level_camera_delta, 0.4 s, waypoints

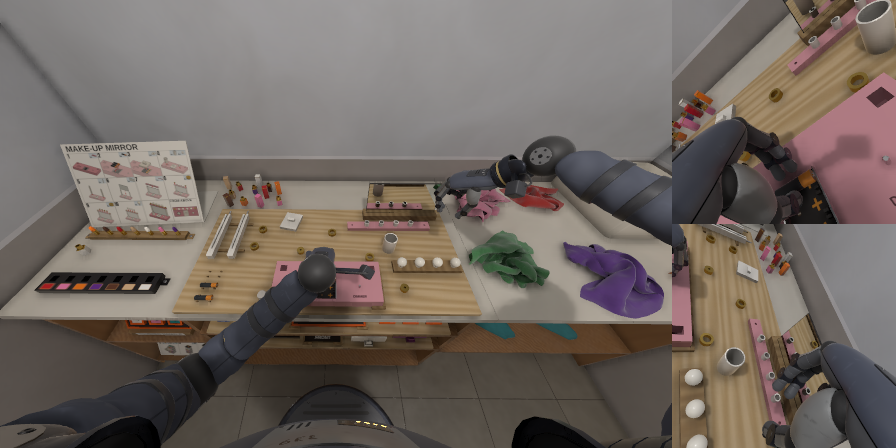R 306 422 431, 0 100 0, -77 0 64, 31, tips 16 23 125, 24 69 126, 6 70 125, -10 40 66, -21 39 60. L -25 578 324, -2 100 1, -1 1 -100, 18, tips 15 -30 124, 24 -63 126, 6 -62 125, -10 -42 57, -22 -41 52. Base. Head 0 48. Camera 1454, 0 74 67, 100 0 0

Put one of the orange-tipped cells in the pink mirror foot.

R500500500t500499500i500500500m500500500r500500499l500500500 L500495500500500500501t500500500i500499500m500499500r500502506l501502505
